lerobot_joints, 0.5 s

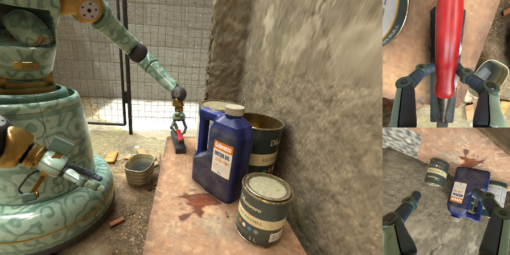R joints 91 30 -114 81 -6 0 -32, 533 -1 180, 41 70 -58, -91 27 -31, 56, tips 0 -34 96, 0 33 97. L joints -12 56 5 75 82 -46 25, 262 457 63, 20 -14 -97, -57 -82 -1, 14, tips 0 13 95, 0 -13 95. Torso joints 23. Camera 850 -117 413, -63 69 -36, 72 69 6
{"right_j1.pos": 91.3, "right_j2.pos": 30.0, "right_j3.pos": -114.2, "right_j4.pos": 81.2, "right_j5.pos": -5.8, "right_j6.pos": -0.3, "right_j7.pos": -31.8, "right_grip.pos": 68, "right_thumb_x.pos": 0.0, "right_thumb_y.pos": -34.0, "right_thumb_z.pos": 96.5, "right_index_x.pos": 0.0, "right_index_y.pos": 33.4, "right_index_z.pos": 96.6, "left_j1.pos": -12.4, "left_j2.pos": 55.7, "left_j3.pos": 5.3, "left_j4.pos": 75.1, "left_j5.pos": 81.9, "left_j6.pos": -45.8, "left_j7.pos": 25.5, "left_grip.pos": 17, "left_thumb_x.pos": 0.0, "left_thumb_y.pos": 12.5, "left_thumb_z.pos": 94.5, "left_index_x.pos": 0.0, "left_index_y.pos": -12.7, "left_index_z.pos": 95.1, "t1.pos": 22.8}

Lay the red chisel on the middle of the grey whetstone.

{"right_j1.pos": 91.3, "right_j2.pos": 30.0, "right_j3.pos": -114.2, "right_j4.pos": 81.2, "right_j5.pos": -5.8, "right_j6.pos": -0.3, "right_j7.pos": -31.8, "right_grip.pos": 68, "right_thumb_x.pos": 0.0, "right_thumb_y.pos": -33.9, "right_thumb_z.pos": 96.5, "right_index_x.pos": 0.0, "right_index_y.pos": 33.3, "right_index_z.pos": 96.7, "left_j1.pos": -5.8, "left_j2.pos": 51.6, "left_j3.pos": 2.0, "left_j4.pos": 67.8, "left_j5.pos": 82.1, "left_j6.pos": -45.0, "left_j7.pos": 19.6, "left_grip.pos": 0, "left_thumb_x.pos": 0.0, "left_thumb_y.pos": -21.5, "left_thumb_z.pos": 65.5, "left_index_x.pos": 0.0, "left_index_y.pos": 27.1, "left_index_z.pos": 48.3, "t1.pos": 22.8}
